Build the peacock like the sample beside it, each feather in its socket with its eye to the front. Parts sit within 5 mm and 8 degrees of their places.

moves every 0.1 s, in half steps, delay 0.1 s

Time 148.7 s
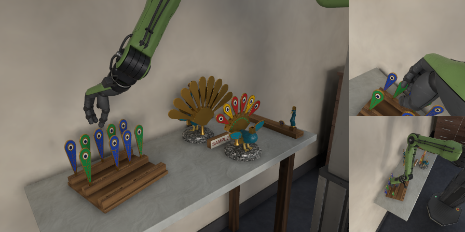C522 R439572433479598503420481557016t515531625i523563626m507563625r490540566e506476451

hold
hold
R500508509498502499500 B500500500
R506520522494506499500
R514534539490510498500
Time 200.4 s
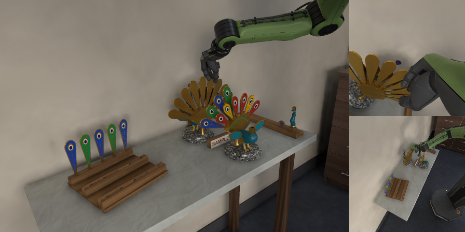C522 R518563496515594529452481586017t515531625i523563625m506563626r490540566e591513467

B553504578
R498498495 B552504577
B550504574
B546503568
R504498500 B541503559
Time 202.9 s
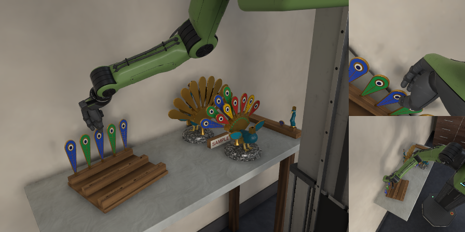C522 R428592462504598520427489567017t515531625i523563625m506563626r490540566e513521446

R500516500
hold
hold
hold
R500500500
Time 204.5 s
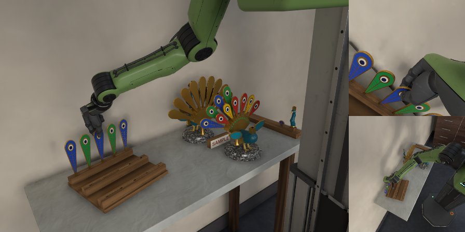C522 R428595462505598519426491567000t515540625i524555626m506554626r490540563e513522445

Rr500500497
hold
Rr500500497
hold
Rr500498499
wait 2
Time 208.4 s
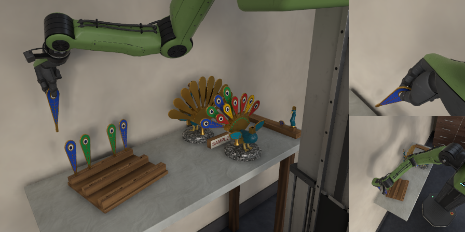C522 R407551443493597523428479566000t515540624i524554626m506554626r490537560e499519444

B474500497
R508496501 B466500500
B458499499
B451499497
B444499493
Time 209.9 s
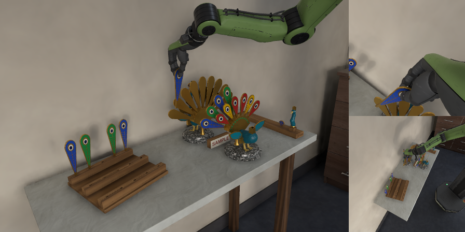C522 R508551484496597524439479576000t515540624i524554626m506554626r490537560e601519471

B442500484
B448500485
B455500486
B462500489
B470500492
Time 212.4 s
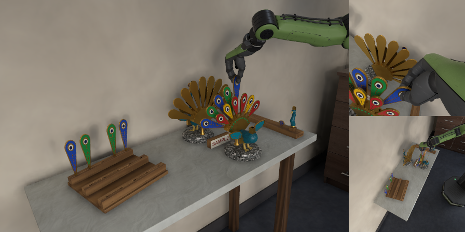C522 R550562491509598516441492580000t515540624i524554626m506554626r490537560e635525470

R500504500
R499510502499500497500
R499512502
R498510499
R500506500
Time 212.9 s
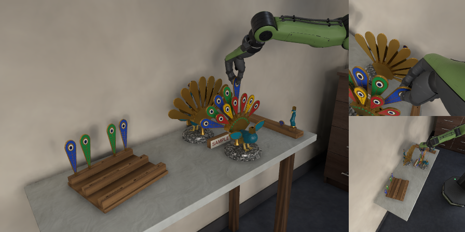C522 R550564491510598515440494580000t515540624i524554626m506554626r490537560e634525469

hold
hold
hold
hold
hold
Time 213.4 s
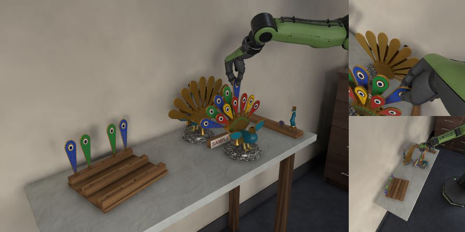C522 R550565491510598515440494580000t515540624i524554626m506554626r490537560e635525469

hold
R500506500500498500500
R500514500499498502500
R500518500
R500516500
R500510500498500499500
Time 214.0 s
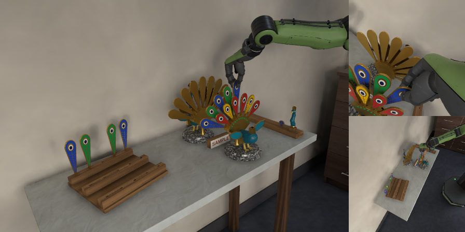C522 R550568492509598515440494579000t515540624i524554626m506554626r490537560e635526469

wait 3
Rt501508497i499496499m500496498
Rt500503499i500499499m500499499
Rt500499500i500501500m500501500
Rt500498500i500502500m500502500
Rt500497500i500503500m500503500
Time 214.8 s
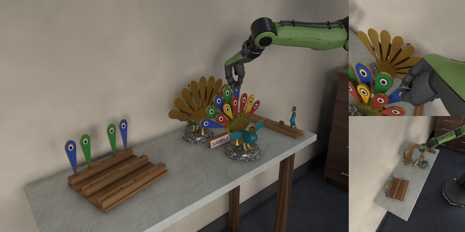C522 R550568491510599514440494580002t515538625i524555626m506555626r490537560e635526468

Rt500496500i500504500m500504500
Rt500493500i500507500m500507500r500501503
Rr500502504
Rm500503500r500502504
Rt501499500r500502503
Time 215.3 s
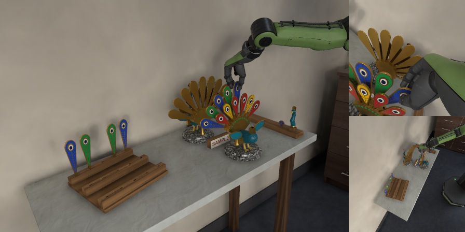C522 R550569492510599514440494580017t514531624i524563626m506563625r490539563e635526468

Ri499500500
hold
Rr500500501
hold
R500496500
R500484500502500501500
R502468501504502500500
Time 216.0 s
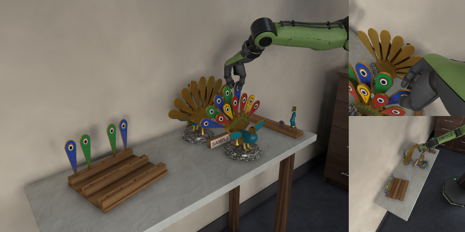C522 R550568492510598515440494580017t515531624i523563626m506563625r490540566e635526469

R505456509506504501500
R506452520508506506500
R515476546510508513500
R522504564510508517500
R521514562508506517500
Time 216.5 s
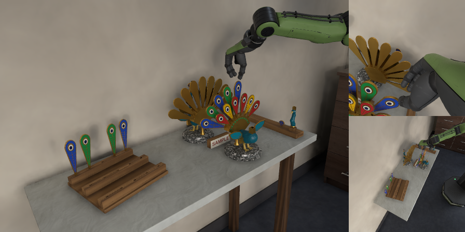C522 R552560498504598521444485582017t515531624i523563626m506563625r490540566e640520476

R516508544506502511500
R507502523504500506500
hold
hold
hold
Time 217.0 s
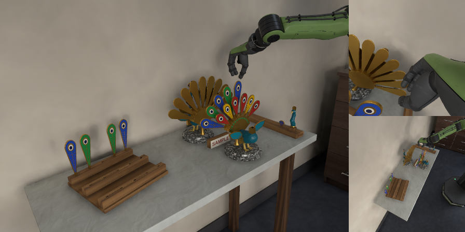C522 R554562506498597525447478582017t515531624i523563626m506563625r490540566e643517480

hold
B505500501
B514500503
B525500505
B534500508
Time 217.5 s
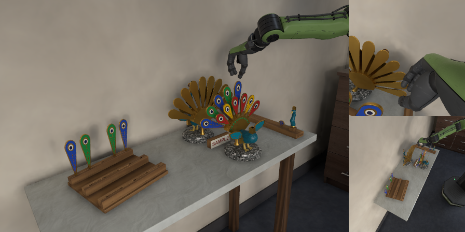C522 R551561506497597525447478582017t515531624i523563626m506563625r490540566e638517479

B543500510
B551501512
B558501513
B564501513
B568501513
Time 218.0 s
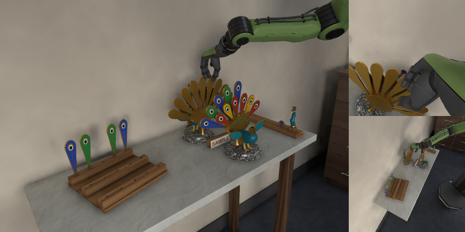C522 R521561498496597524444478580017t515531624i523563626m506563625r490540566e607517474

B571501515
B572501515
B571501514
B569501514
B566501513
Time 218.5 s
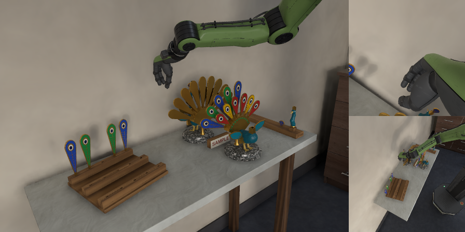C522 R477562485495597524439478577017t515531624i523563626m506563625r490540566e565518466

B561501512
B555501511
B547501509
B538500507
B529500505
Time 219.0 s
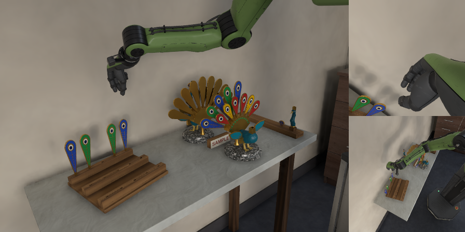C522 R443562473495597524436478574017t515531624i523563626m506563625r490540566e534518459

B519500504
B509500503
hold
hold
hold
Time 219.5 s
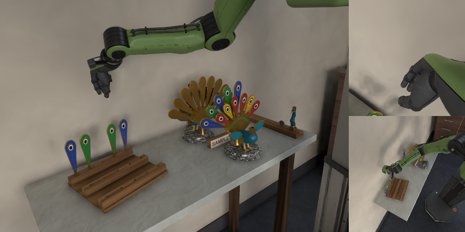C522 R436562471494597524436478573017t515531624i523563626m506563625r490540566e529518457

hold
hold
hold
hold
hold
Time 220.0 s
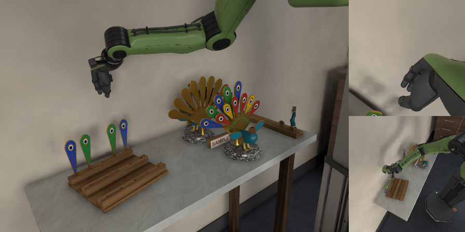C522 R437562471494597524436478573017t515531624i523563626m506563625r490540566e529518457

R501512498501496498500
R500526500500494496500
R500546500498492495500
R501560503495492496500
R503576503493494497500
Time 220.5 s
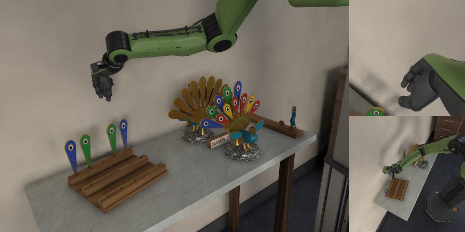C522 R437568471496597523432481570017t515531624i523563626m506563625r490540566e530520455

R502582505491494496500
R500576504493494497500
R498568504493494497500
R498556504494496498500
R499544502496498498500
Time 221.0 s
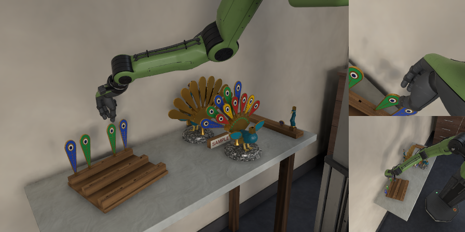C522 R437589472499599515427489568017t515531624i523563626m506563625r490540566e528525448

R501534503496498498500
R500526500
R500514500
R500504500
hold
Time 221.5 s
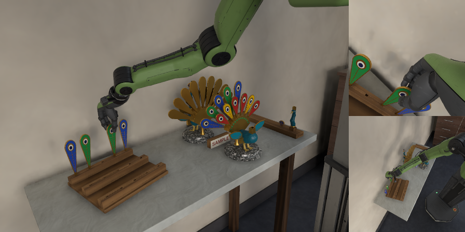C522 R437595472499599513427491567017t515531624i523563626m506563625r490540566e527527446

R500500500
Rt500505500i500495500m500495500
hold
Rt500505500i500494500m500494500
Rt500505500i500494500m500494500
Rt500505500i500494500m500494500
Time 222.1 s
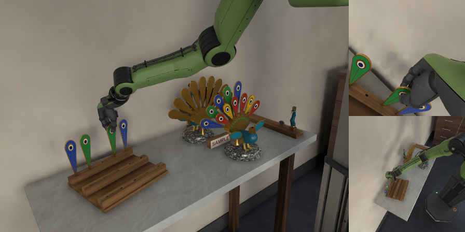C522 R437595472499599513427491567005t515536625i523556626m506556626r490540566e527527446

Rt500505500i500494500m500494500
Rt500502499i500498499m500498499
R500500500500500500500t500507497i499497498m500497497r500501498
Rt501511496i499495497m499496497r500500497
Ri499497498r500500497
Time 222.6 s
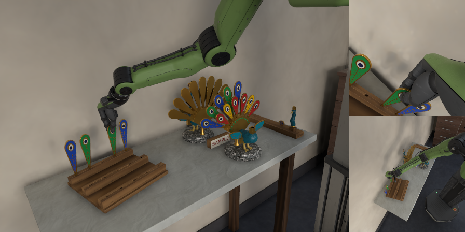C522 R437595472499599513427491567000t515537625i523552626m506553625r490540564e526527446

Ri499498498r500500497
Rt501511496i499498498r500498499
Ri500498499
Rr500498499
Rr500498500
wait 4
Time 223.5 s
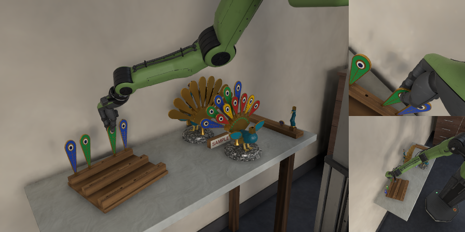C522 R437595472499599513427491567000t515538624i524552626m506553625r490537562e526527446

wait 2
R501488498502500501500
R503474497502502501500
R502464494504502502500
R504464491503502503500
R507460479501504503500
R509458465498504504500
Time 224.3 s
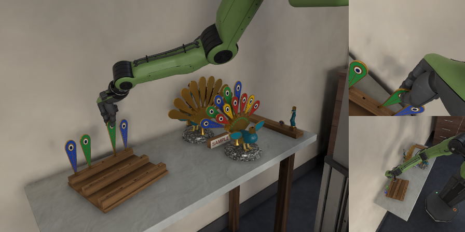C522 R438588471498599515428488568000t515537624i523551626m506553625r490537562e530525449

R513456436492506508500
R516458413487506510500
R508456397481508514500
R489454395476512516500
R456454411475514517500
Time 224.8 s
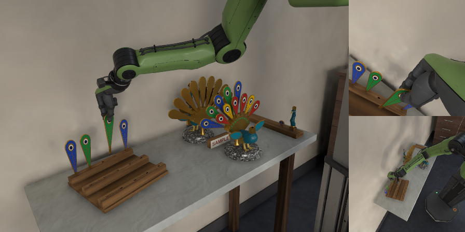C522 R440576451489599505433489574000t515537624i523551626m506553625r490537562e534527448

R424456434477512518500
R414462458482510516500
R421466476486506511500
R441474490492504509500
R463480495495502507500
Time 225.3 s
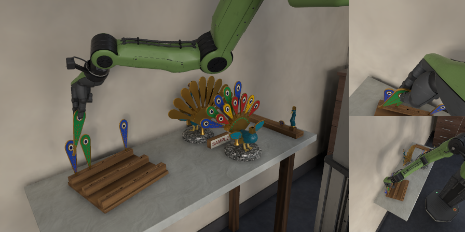C522 R421566437476597490442494581000t515537624i523551626m506553625r490537562e520530437

R483488499
hold
R500500500
hold
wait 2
B498500500
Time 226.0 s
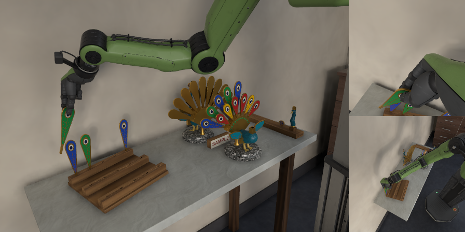C522 R418564437474596489442494581000t515537624i523551626m506553625r490537562e518529436

B494500501
B487500502
B479500503
B472500504
B465500505
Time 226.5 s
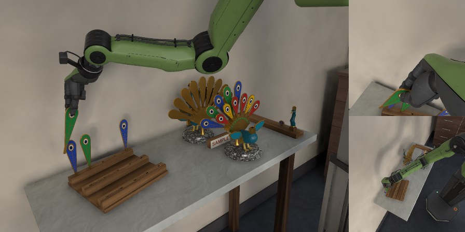C522 R423564438475596489442494581000t515537624i523551626m506553625r490537562e525529438

B459500506
B452500506
B447500507
B442500508
B438499509
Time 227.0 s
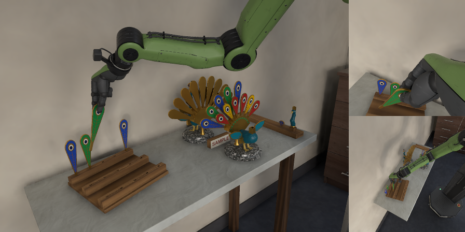C522 R445564440475596488440494580000t515537624i523551626m506553625r490537562e548529443

B434499510
B431499509
B428499508
B426499509
B425499509
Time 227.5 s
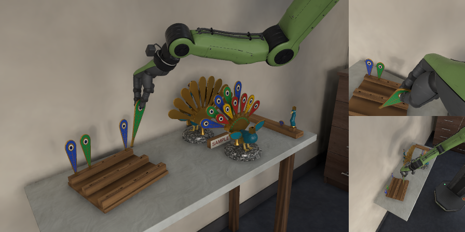C522 R476564444475596487437494578000t515537624i523551626m506553625r490537562e580529451

B424499509
B424499509
B425500509
B427500509
B430499510
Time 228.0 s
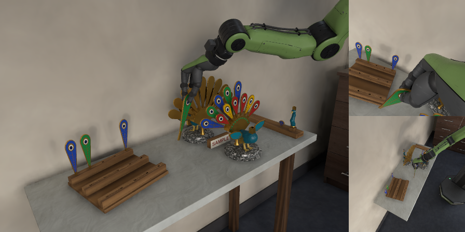C522 R512564451475596486435494576000t515537624i523551626m506553625r490537562e615529461

B433499511
B436500508
B440500506
B445500507
B451500508
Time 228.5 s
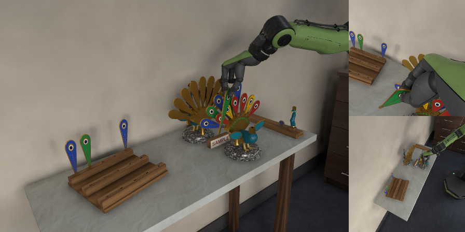C522 R542564457476596485432494573000t515537624i523551626m506553625r490537562e643529470

B457500506
B463500506
B469500505
B476500504
B484500502
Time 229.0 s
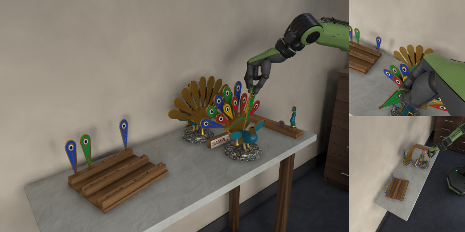C522 R560564461476596485431494572000t515537624i523551626m506553625r490537562e659529475

B491500501
B497500496
B500500482
B501500464
R503500503500502500500 B500500453
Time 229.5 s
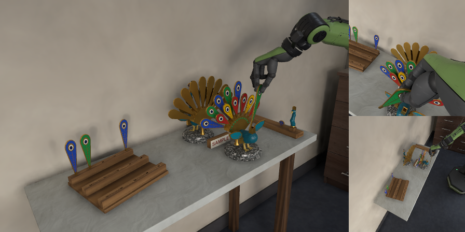C522 R563564467476596486433494574000t515537624i523551626m506553625r490537562e664529479

B500500455
B500500468
hold
R494500493
R496500494
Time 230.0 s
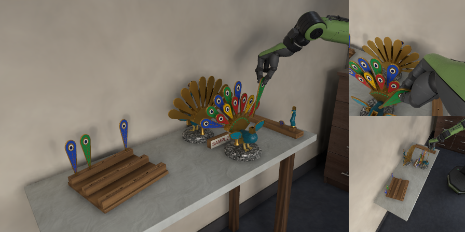C522 R571564485474596488442494581000t515537624i523551626m506553625r490537562e671529485

hold
hold
hold
hold
hold
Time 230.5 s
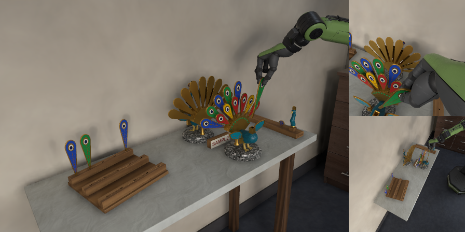C522 R571564485474596488442494581000t515537624i523551626m506553625r490537562e671529485

hold
hold
R501486507503500497500
R500472515506502496500
R501454522509504493500
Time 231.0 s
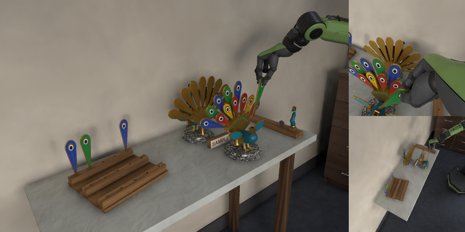C522 R571562486475596490442494581000t515537624i523551626m506553625r490537562e670528486

R506444531513504490500
R504434537516504489500
R500434539515504491500
R487440540512504492500
R474454539507504494500
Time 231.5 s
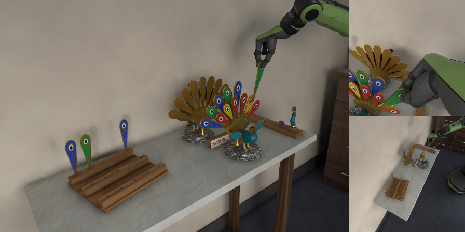C522 R572547495482598502444489582000t515537624i523551626m506553625r490537562e663522490

R462490527498506499500
R458530517491506505500
R466560507487508505500
R481570503488508503500
R491566500490504502500
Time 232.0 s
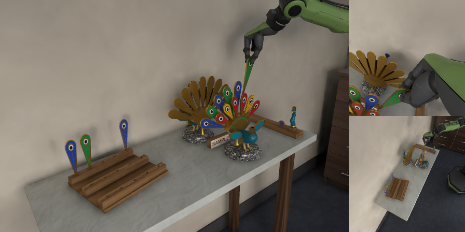C522 R563552500482598497449493586000t515537624i524551626m506553625r490537562e657520486

R496558498493502501500
R496544500496500500500
R496530500
R496514498
R501504498500500500500
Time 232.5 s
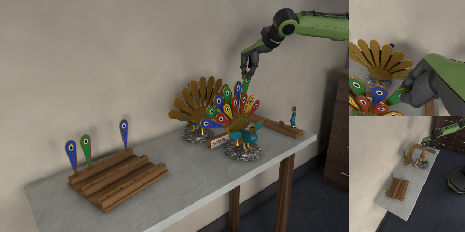C522 R561564500482598493450497586000t515538624i524551626m506553625r490537562e657522483

hold
hold
R497502501
R497508503500498500500
R496512500
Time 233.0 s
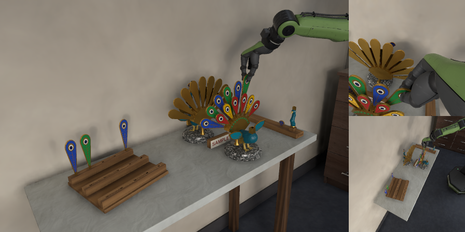C522 R561564500482598492450497586000t515538624i524552626m506553625r490537562e657522483

R498512499500498500500
R498508499
hold
hold
hold
